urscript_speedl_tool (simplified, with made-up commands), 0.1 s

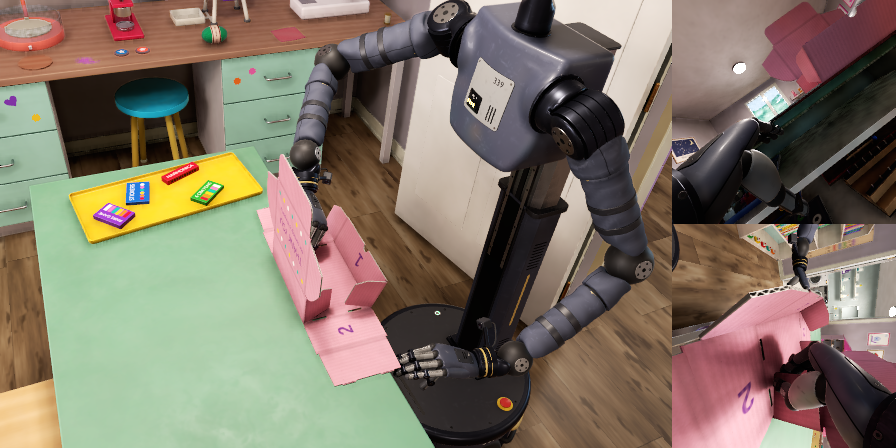R -20 983 1066, -45 77 -44, 70 0 -71, 0, tips 22 47 120, 20 60 125, 4 52 122, -12 54 122, -28 56 109. L 233 1073 794, -76 64 -12, 64 77 10, 96, tips 15 12 123, 21 -106 124, 4 -106 125, -12 -107 122, -28 -104 102. Base. Camera 1853, 5 64 76, 100 -7 0

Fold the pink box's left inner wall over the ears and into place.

right: speedl(in_tool([0.000, 0.000, 0.000, 0.00, 0.00, 0.00]), a=5)
right: rq_move(255)
right: set_thumb([0.000, 0.000, 0.000])
right: set_index([0.000, 0.000, 0.000])
right: set_middle([0.000, 0.000, 0.000])
right: set_ring([0.000, 0.000, 0.000])
right: set_little([0.000, 0.000, 0.000])
left: speedl(in_tool([0.001, -0.081, -0.019, 0.01, 0.01, -0.03]), a=5)
left: rq_move(0)
left: set_thumb([0.000, 0.000, 0.000])
left: set_index([0.000, 0.000, 0.000])
left: set_middle([0.000, 0.000, 0.000])
left: set_ring([0.000, 0.000, 0.000])
left: set_little([0.000, 0.000, 0.000])
set_base([0.000, 0.000, 0.00])
